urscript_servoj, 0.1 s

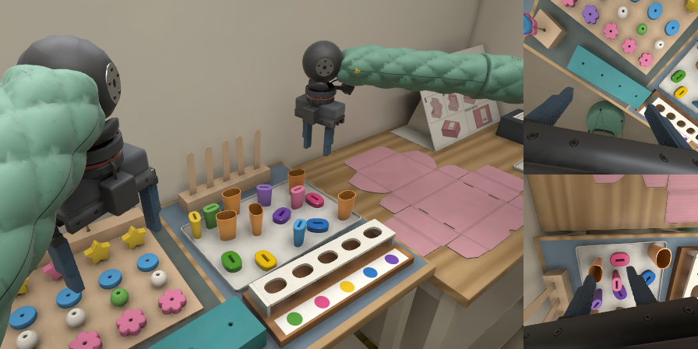R joints 78 56 -74 88 -97 96 -48, 853 -454 150, -1 0 -100, -98 19 1, 48. L joints 93 34 -83 89 92 -99 56, 859 123 272, 0 0 -100, 0 -100 0, 110. Torso joints 690. Camera 519 324 601, 45 -71 -54, -85 -53 -1
servoj([1.3666, 0.9828, -1.2958, 1.5373, -1.6915, 1.6707, -0.8460]) # right
rq_move(143) # right
servoj([1.6252, 0.5906, -1.4445, 1.5619, 1.6073, -1.7237, 0.9775]) # left
rq_move(0) # left
set_torso([0.690])

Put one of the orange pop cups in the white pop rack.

servoj([1.3526, 0.9446, -1.2959, 1.4877, -1.7128, 1.6492, -0.6852]) # right
servoj([1.6253, 0.5908, -1.4443, 1.5628, 1.6076, -1.7238, 0.9783]) # left
